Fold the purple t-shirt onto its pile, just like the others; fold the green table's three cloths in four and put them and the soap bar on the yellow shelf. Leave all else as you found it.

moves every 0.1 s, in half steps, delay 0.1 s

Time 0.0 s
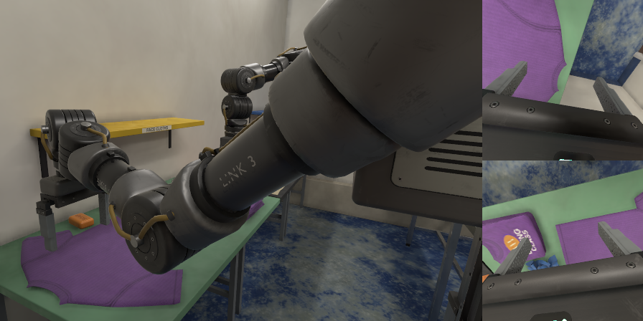C513 R496563465500600500461500408110e544472493 L420573380500600500461500408110e478540333

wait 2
L496498502500500504500
L487496505501498510500
L477492508500498518500
L473490513500498524500
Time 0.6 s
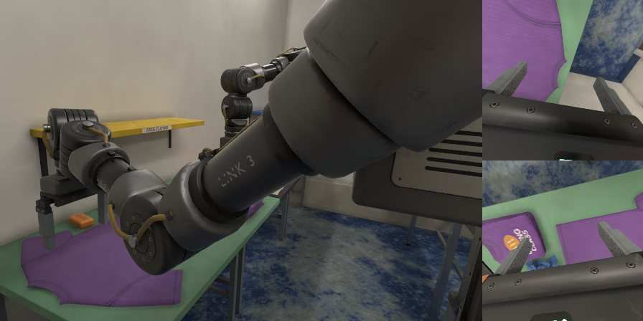C513 R496563465500600500461500408110e544472493 L418572381495600500462498408110e478540333

L466488519501500530500
L463486525505500535500
L465482531506502539500
L468484539508504541500
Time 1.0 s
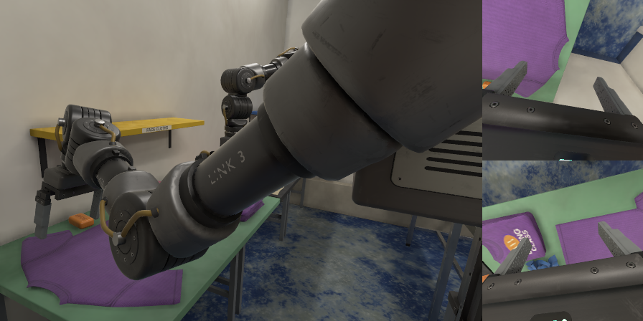C513 R496563465500600500461500408110e544472493 L411570385473596501464491407110e475540329

L477486546512510541500
L489486551512518541500
L500472558502540546500
L508444561489562553500e452474459
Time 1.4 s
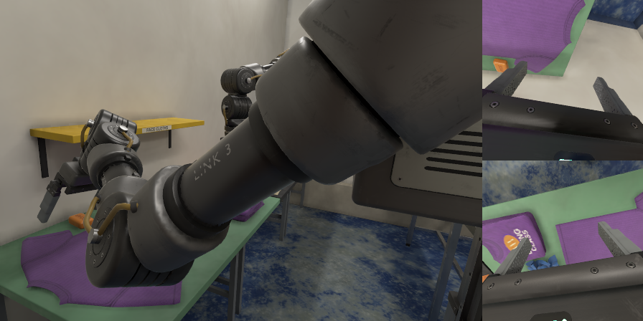C513 R496563465500600500461500408110e544472493 L407566395446584511458485411110e472541323

L511424553484574557500e433456445
L517428534489574553500e423444424
L533456509488576545500e422436408
L554498477481574530500e429430401
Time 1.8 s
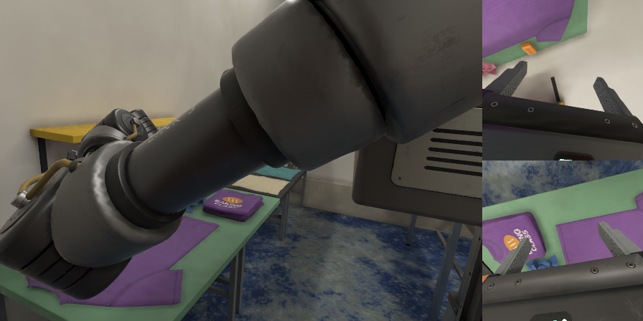C513 R496563465500600500461500408110e544472493 L410553405429560537432455443110e459533312

L570538440472570515500e438426396
L578572401464564503500e448424393
L582594361455556492500e458424391
L581602325449546483500e472424397
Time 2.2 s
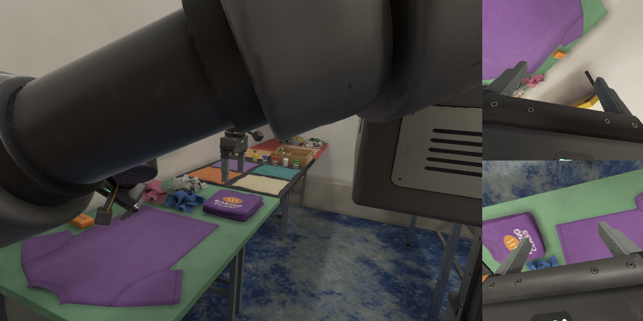C513 R496563465500600500461500408110e544472493 L425563391446564554420441491110e446518290

L580596299448536475500e482424398
L577584286449526471500e491430403
L579568285449518469500e498438413
L578548295451510467500e503446424
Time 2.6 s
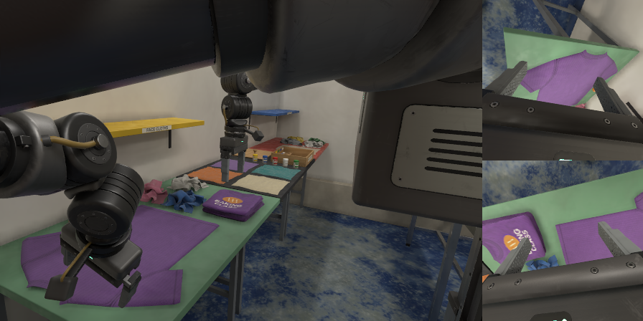C513 R496563465500600500461500408110e544472493 L442582349471588537413459529110e442503269

L575530310457504470500e509452433
L570516334462500472500e512462443
L561506363468500477500e510470455
L551500392476500482500e511476469
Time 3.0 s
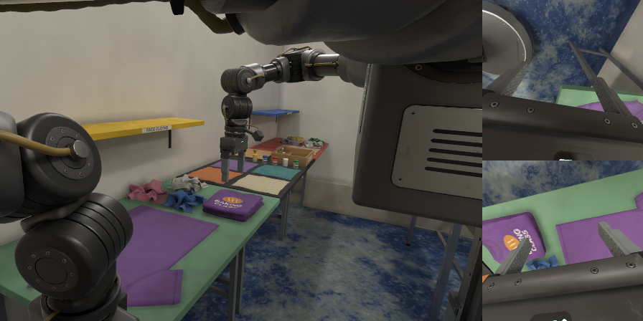C513 R496563465500600500461500408110e544472493 L458588312492599511409488539110e444494253

L535496427483498486500
L520496460489498493500
L508498485
hold
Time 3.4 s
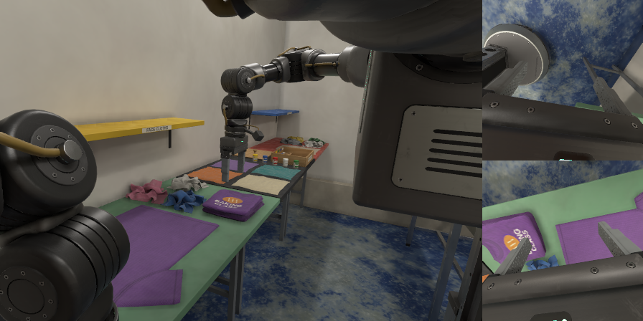C513 R496563465500600500461500408110e544472493 L465587299500600500408500539110e446490247

hold
hold
hold
R500504484500492500460e487492493
R497510468500482500460e477486490
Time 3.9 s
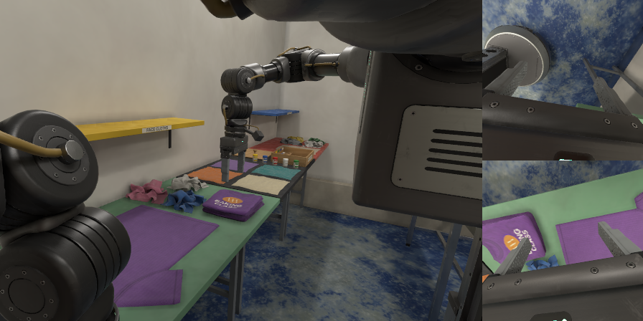C513 R496563465500600500461500408110e544472493 L465587298500600500408500539110e446491248

R492514453500472500460e464490482
R491516443500466500500
R492520439500464500500
R492520439500464500500
